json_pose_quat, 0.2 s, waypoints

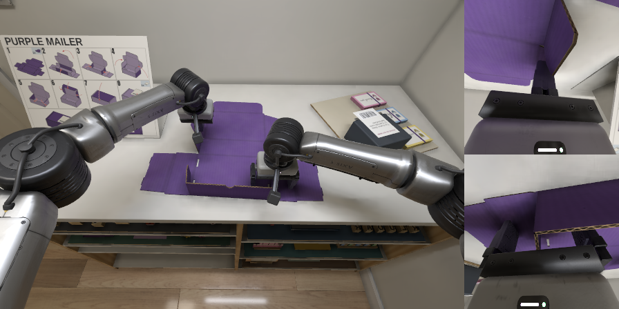R 539 -106 15, 0 0 -100, 1 100 0, 94. L 726 110 49, 25 -1 -97, 4 100 0, 0. Base. Head 1 52. Camera 235 0 524, 61 1 -79, 2 -100 0
{"right": {"position": [0.539, -0.106, 0.015], "rotation": [0.001, 0.004, 1.000, 0.001], "gripper": 0.094}, "left": {"position": [0.726, 0.110, 0.049], "rotation": [0.128, 0.019, 0.992, -0.004], "gripper": 0.000}, "base": [0.000, 0.000, 0.000], "head": [0.015, 0.909]}

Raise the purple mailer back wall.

{"right": {"position": [0.539, -0.106, -0.001]}, "left": {"position": [0.714, 0.112, 0.051], "rotation": [0.129, 0.024, 0.991, -0.005]}, "head": [0.017, 0.907]}
